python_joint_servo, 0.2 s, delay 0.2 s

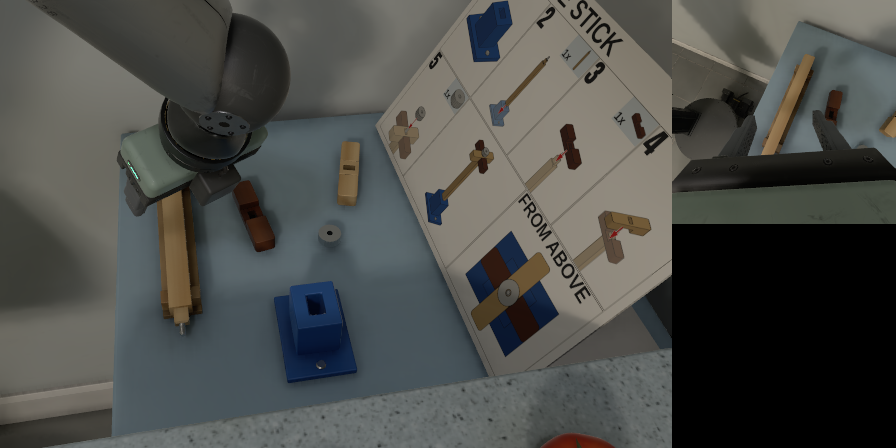R joints -14 38 3 103 37 52 51, 482 244 130, -25 45 -86, 88 48 0, 71. Torso joints 513. Camera 517 -213 574, 18 64 -75, 98 -21 6
arm.servo_j([-0.246, 0.665, 0.044, 1.805, 0.649, 0.914, 0.891])
arm.gripper.move(0.071)
torso.move(0.513)

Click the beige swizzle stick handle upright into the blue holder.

arm.servo_j([-0.164, 0.712, 0.167, 1.917, 0.963, 0.719, 0.825])
arm.gripper.move(0.063)
